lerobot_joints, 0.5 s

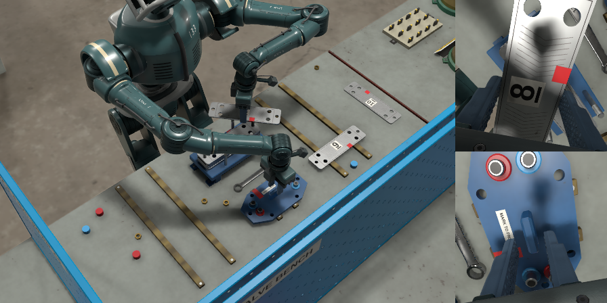R joints 83 -5 -98 49 -91 80 -35, 542 46 893, 0 0 -100, 100 -1 0, 29. L joints 94 40 -90 131 94 -91 132, 312 113 1008, 0 1 -100, 65 -76 -1, 63. Torso joints 424. Base. Camera 1197 -698 2364, -47 39 -80, 64 77 0
{"right_j1.pos": 82.6, "right_j2.pos": -5.1, "right_j3.pos": -98.2, "right_j4.pos": 48.7, "right_j5.pos": -90.7, "right_j6.pos": 79.6, "right_j7.pos": -35.1, "right_grip.pos": 26, "left_j1.pos": 93.5, "left_j2.pos": 39.7, "left_j3.pos": -89.8, "left_j4.pos": 131.3, "left_j5.pos": 93.6, "left_j6.pos": -90.6, "left_j7.pos": 132.3, "left_grip.pos": 57, "t1.pos": 423.9, "forward.pos": 0.0, "left.pos": 0.0, "turn_left.pos": 0.0}

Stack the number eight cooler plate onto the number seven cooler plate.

{"right_j1.pos": 82.6, "right_j2.pos": -5.1, "right_j3.pos": -98.3, "right_j4.pos": 48.8, "right_j5.pos": -90.9, "right_j6.pos": 79.4, "right_j7.pos": -34.9, "right_grip.pos": 26, "left_j1.pos": 89.4, "left_j2.pos": 25.5, "left_j3.pos": -92.5, "left_j4.pos": 124.6, "left_j5.pos": 88.0, "left_j6.pos": -88.4, "left_j7.pos": 115.9, "left_grip.pos": 48, "t1.pos": 424.3, "forward.pos": 0.0, "left.pos": 0.0, "turn_left.pos": 0.0}
